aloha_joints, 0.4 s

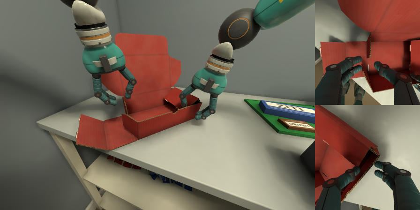R joints 109 49 -119 96 -74 35 -9, 512 -119 876, 17 22 -96, -37 -89 -27, 32, tips 0 -26 146, 12 24 147, -12 24 147. L joints 101 55 -94 107 -99 63 12, 497 117 936, 29 -6 -96, 39 -90 17, 27, tips 0 24 146, 12 -21 147, -12 -20 146. Torso joints 482. Base. Head 0 28. Camera 199 0 1066, 88 0 -47, 0 -100 0
[1.758, 0.955, -1.647, 1.868, -1.735, 1.097, 0.208, 0.21, 0.000, 0.024, 0.146, 0.012, -0.021, 0.147, -0.012, -0.020, 0.146, 1.900, 0.863, -2.081, 1.671, -1.288, 0.617, -0.155, 0.26, 0.000, -0.026, 0.146, 0.012, 0.024, 0.147, -0.012, 0.024, 0.147, 0.482, 0.000, 0.000, 0.000, 0.002, 0.488]

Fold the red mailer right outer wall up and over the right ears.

[1.794, 0.745, -1.699, 1.714, -1.740, 1.267, 0.329, 0.22, 0.000, 0.023, 0.146, 0.012, -0.021, 0.146, -0.012, -0.021, 0.146, 1.899, 0.856, -2.083, 1.664, -1.286, 0.625, -0.154, 0.24, 0.000, -0.023, 0.145, 0.012, 0.024, 0.147, -0.012, 0.024, 0.147, 0.482, 0.000, 0.000, 0.000, 0.001, 0.488]
